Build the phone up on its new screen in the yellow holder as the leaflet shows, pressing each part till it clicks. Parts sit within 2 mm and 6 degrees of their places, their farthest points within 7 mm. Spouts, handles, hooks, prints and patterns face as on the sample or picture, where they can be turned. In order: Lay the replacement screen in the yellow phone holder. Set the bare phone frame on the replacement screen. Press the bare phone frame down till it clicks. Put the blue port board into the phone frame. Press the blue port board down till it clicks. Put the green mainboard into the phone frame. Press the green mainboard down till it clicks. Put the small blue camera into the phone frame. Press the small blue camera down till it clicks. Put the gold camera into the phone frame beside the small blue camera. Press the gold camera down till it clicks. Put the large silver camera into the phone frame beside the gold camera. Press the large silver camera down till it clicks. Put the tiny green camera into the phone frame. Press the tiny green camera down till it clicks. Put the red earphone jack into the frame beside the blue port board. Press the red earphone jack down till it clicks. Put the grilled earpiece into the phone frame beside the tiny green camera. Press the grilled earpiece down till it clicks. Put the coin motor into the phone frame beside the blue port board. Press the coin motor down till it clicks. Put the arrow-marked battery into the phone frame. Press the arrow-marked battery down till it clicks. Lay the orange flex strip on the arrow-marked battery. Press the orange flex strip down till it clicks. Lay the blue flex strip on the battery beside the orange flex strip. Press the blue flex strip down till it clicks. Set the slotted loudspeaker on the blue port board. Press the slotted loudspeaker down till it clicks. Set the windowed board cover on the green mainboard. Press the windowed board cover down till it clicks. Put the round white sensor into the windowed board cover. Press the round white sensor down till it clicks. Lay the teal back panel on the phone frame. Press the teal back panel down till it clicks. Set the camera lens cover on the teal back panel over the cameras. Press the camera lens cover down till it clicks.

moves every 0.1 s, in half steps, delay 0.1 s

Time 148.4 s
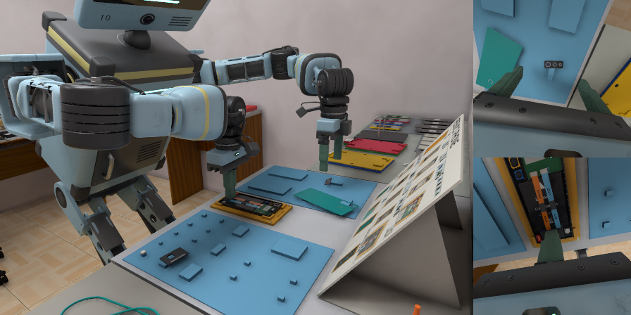C518 R489583422499600500442499418000e442518362 L557572445500600499557501582099e537506518

R492486480500502500500
R484486461500504500540
R474488439500506500540
R467490422500506500540e437486447
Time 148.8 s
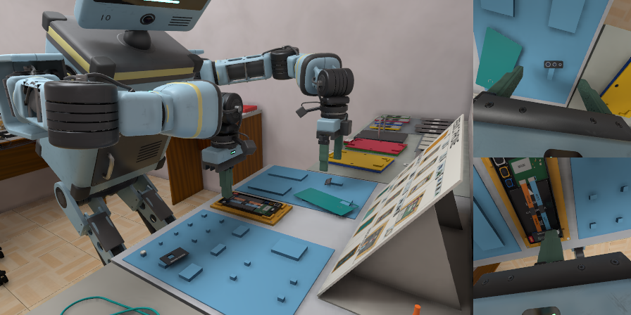C518 R485580414499600500440499420000e436517356 L558572445500600499557501582099e537506518

R463494408498506499540e423488443
R459496402498508499540e417490446
R458500399500508500540e411494450
R458500399500508500540e408496455
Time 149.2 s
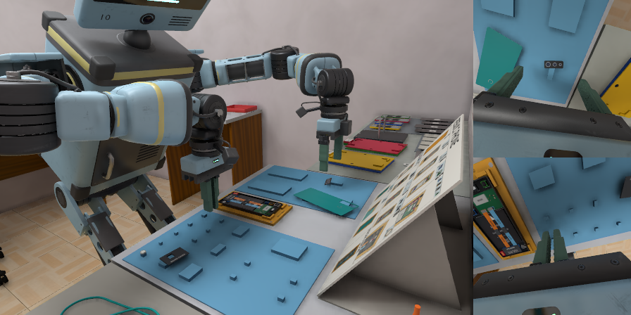C518 R477579396499600500436499423015e423515347 L557572445500600499557501582099e537506518

R458502399498508499531e412500466
R460502400498508499500e414496471
R463506408500506500500
R467510422499506502500
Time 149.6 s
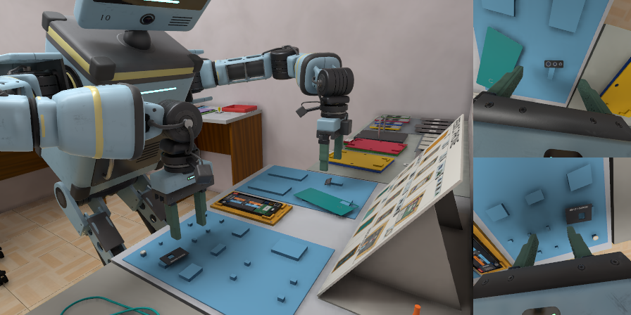C518 R467580372500600500432500427053e399514338 L557572445499600500557501582099e537507518

R479508447
R486510469498502499500
R494508486498502499500
hold
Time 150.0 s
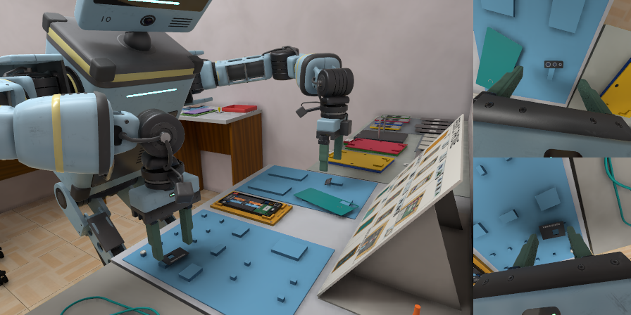C518 R464581364500600499430500428053e393515337 L557572445500600499557501582099e537506519

hold
hold
hold
R502506501502500501500
R504514500
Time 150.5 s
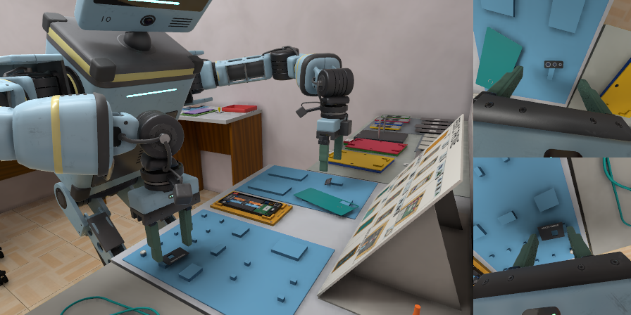C518 R464582364500600499430500429053e393516337 L557572445500600499557501582099e537506519

R503516499
R500512500
R500506500
hold
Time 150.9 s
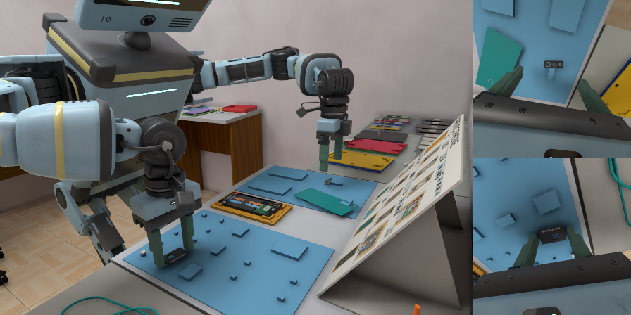C518 R464584364500600500430500429053e394517337 L557572445500600499557501582099e537506519

hold
R500504500500500500488
hold
hold
hold
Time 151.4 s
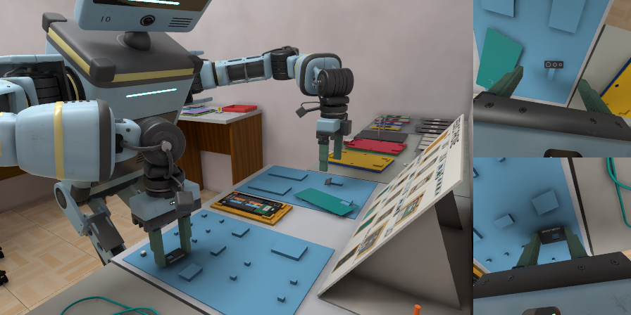C518 R464584363499600499430499429045e394517337 L557572445500600499557501582099e537506518

hold
hold
R503494504
R505484504503502499500
R508482506500514500500
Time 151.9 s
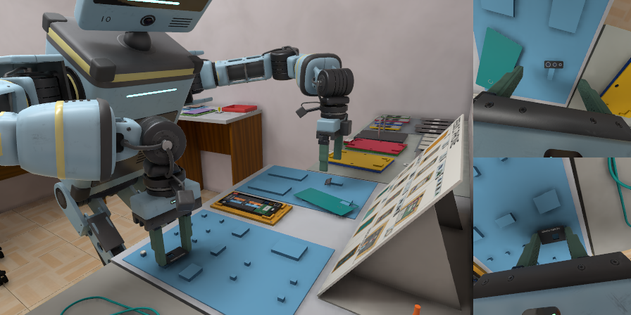C518 R464583364500600500429500429045e394516337 L558572445500600499557501582099e537506519

R512488512500528500500
R520492519500540500500e524494505
R528494525500552500500e532494507
R533494532500562500500e540496509
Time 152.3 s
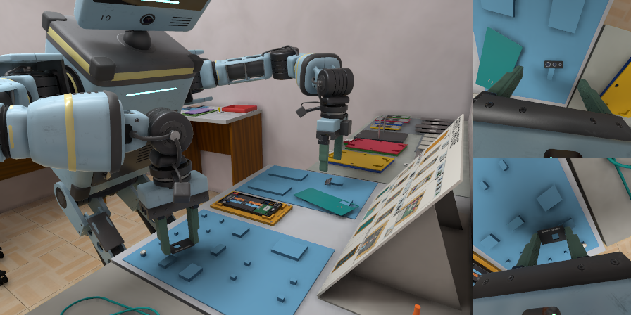C518 R468581367500600500415500447045e397515338 L558572445500600499557501582099e537506519

R533496534502568501500e546498511
R535494533500568500500
R537496534500570500500
R536498535500570500500
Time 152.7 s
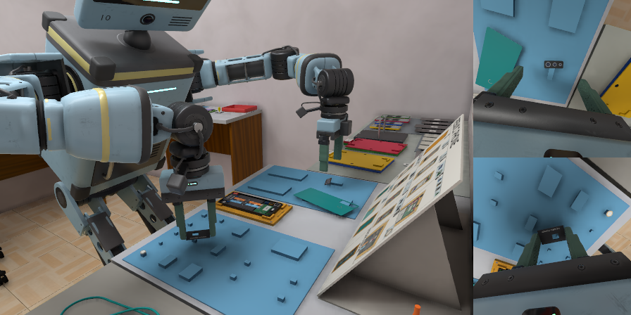C518 R475580374500600500400500495045e406515340 L557572445500600500557501582099e537506518

R534498535502570501500
R535498533500570500500e544498519
R535498533500568500500e542496518
R537498534500568500500e545500522
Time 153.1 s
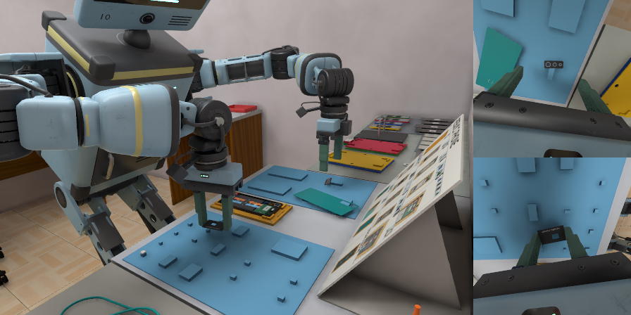C518 R484579382500600500414500551045e418515345 L558572445500600499557501582099e537506518

R534502535500570500500e544504524
R536498535500570500500e539500521
R534502535500570500500e540504524
R537500534500570500500e539504526
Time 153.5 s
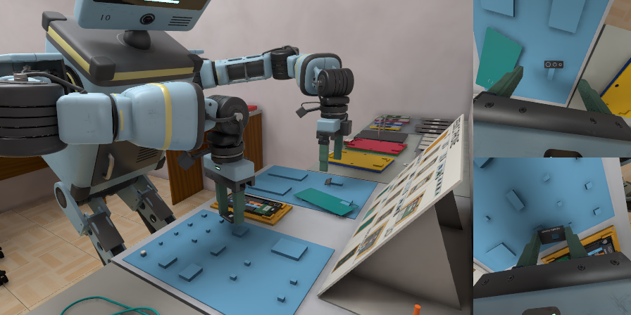C518 R491579389500600500445500584045e425516348 L557572445500600500557501582099e537506518

R537498534501570498500e540500528
R534502535500570500500
R535502533500570500500
R536504535500570500500
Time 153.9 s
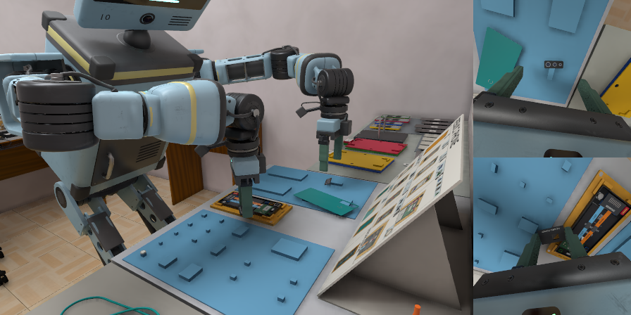C518 R500579397501600499502501600045e436517356 L557572445500600500557501582099e537506518

R535504533500568500500
R532506531500562500500e533500532
R525506526500554500500
R518506518500542500500
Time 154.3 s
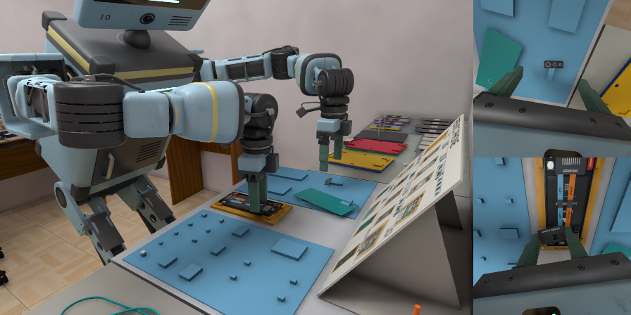C518 R507580404500600499546501589045e443517363 L558572445500600500557501582099e537506518

R509508509500528500500
R504506502500514500500
R502502501
hold
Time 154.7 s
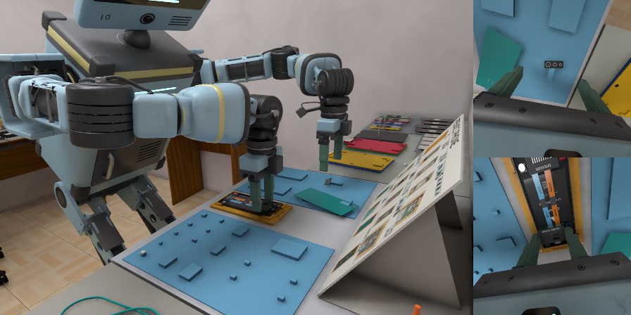C518 R508581405500600499558501582045e444518364 L557572445500600499557501582099e537506518

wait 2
R497504501
R497506501498500499500
R500506500
R500504500
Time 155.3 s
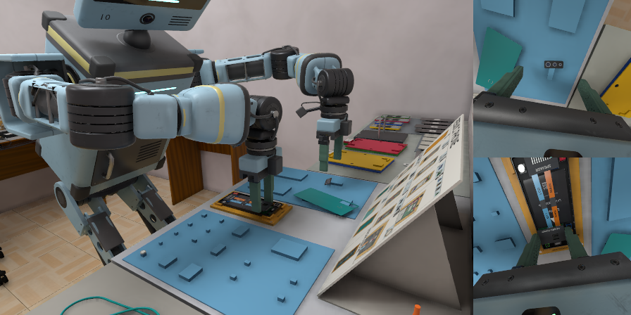C518 R508582405501600499558501582045e444519364 L557572445500600499557501582099e537506518

R500504500
R500502500500500500510
R500500500500500500504
hold
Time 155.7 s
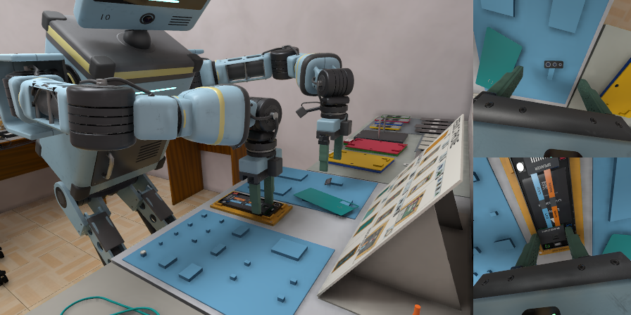C518 R508583405501600498558501582054e444519364 L557572445500600499557501582099e537506518

hold
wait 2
R500496500
R500492500500500500460
R503494499500500500460
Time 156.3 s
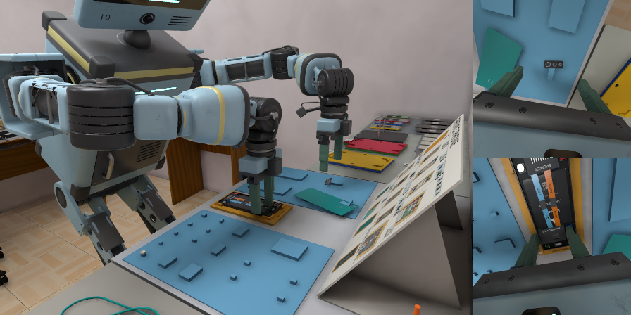C518 R508582405501600498558501582049e444519364 L557572445500600499557501582099e537506518

R503498499500500500460
R502500501500500500469
R500502500
R500506500
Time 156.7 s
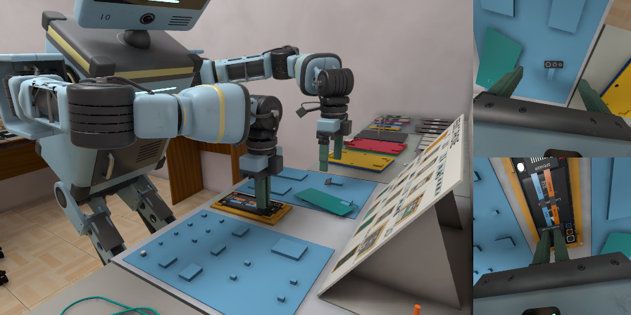C518 R508582405501600498558501582000e444519364 L557572445500600499557501582099e537506518

R500508500
R500506500
hold
hold
R498512499
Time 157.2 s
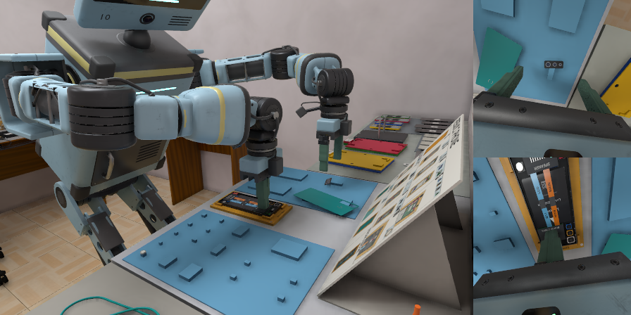C518 R508583405501600498558501582000e444519364 L557572445500600499557501582099e537506518

R496522500
R494532499
R491540500501500503500
R491542500
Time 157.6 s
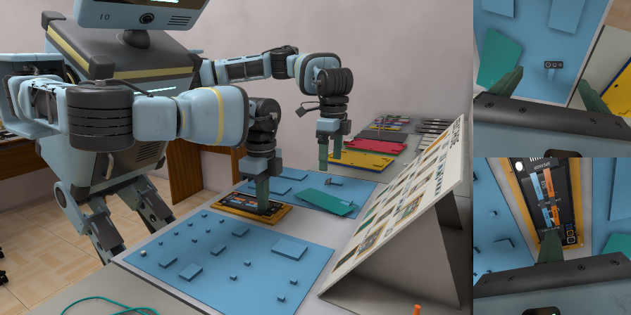C518 R508583405502600498558500582000e444520364 L557572445500600499557501582099e537506518

R494538499
R496522500
R498506499e502496501
R500504500
hold
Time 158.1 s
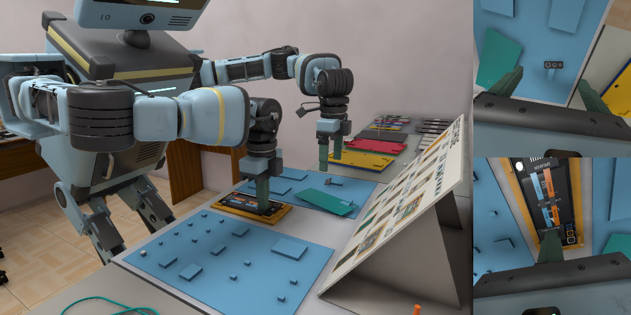C518 R508583405501600499558501582000e444519364 L557572445500600499557501582099e537506518

hold
hold
hold
R499496502
R496488498
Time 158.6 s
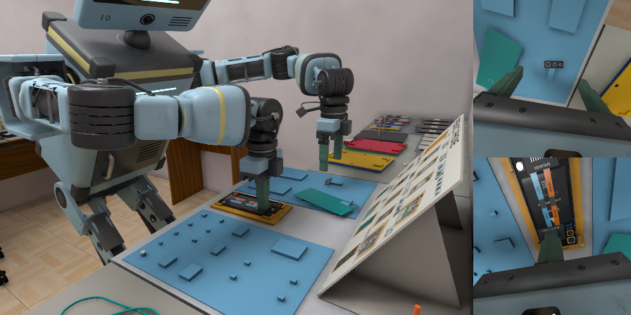C518 R508583405500600498558501582000e444519364 L557572445500600499557501582099e537506518

R483484489
R466486479500500500519
R448490466
R434492457e441488447
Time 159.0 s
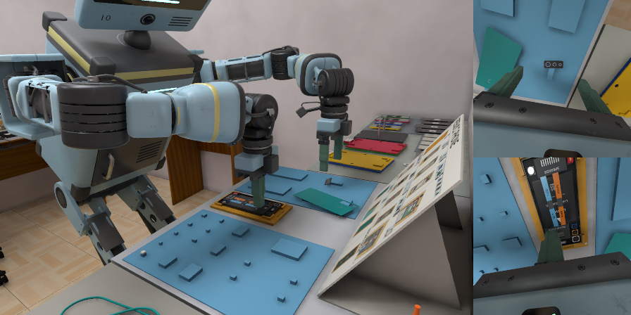C518 R504580403500600499558501582001e441518361 L558572445500600499557501582099e537506518

R423494449e428488443
R415496445e422492446
R414498444e415498450
R414500444e411498454
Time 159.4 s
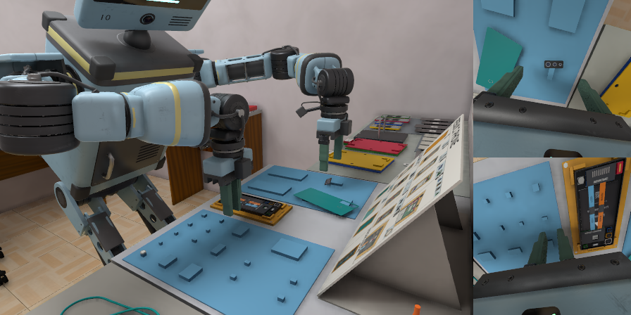C518 R488579392501600499558501582019e426516349 L557572445500600499557501582099e537506518

R414500444e407496459
R415500445e402494463
R413502446
R413502446
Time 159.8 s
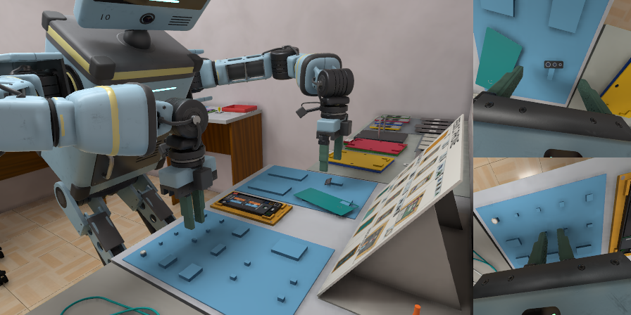C518 R467579379501600499558500582019e399515338 L558572445500600499557501582099e537506519

R424506451
R434510457
R457510470
R475510483
